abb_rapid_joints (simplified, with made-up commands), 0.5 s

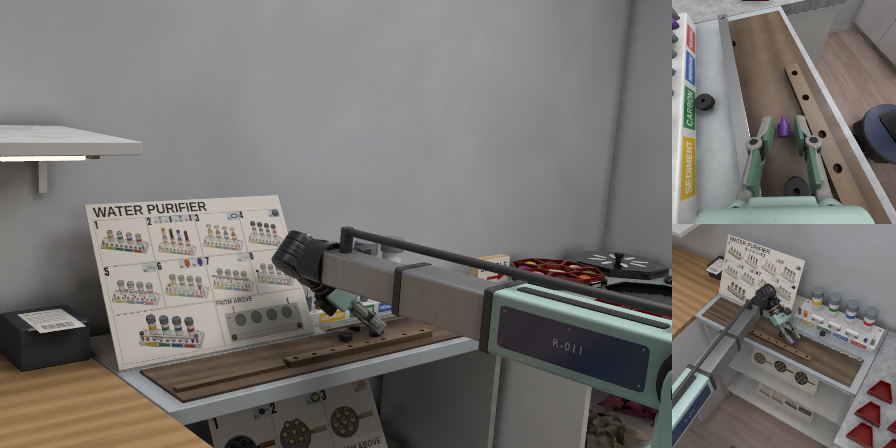R joints -5 90 156 156 -48 -106 -76, 771 -96 36, -21 -74 -64, -96 27 0, 27. Torso joints 546. Base. Camera -327 943 495, 75 -64 -17, -64 -77 6
MoveAbsJ [-5.3,90.4,156.1,156.0,-48.2,-106.4,-76.3], v10, fine, tool0;
g_MoveTo 27.2;
Set_torso [546.1];
Set_base [0.0,0.0,0.0];

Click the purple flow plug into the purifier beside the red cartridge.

MoveAbsJ [-5.4,89.7,155.5,155.5,-48.1,-105.6,-75.9], v30, fine, tool0;
Set_base [0.1,0.0,0.0];
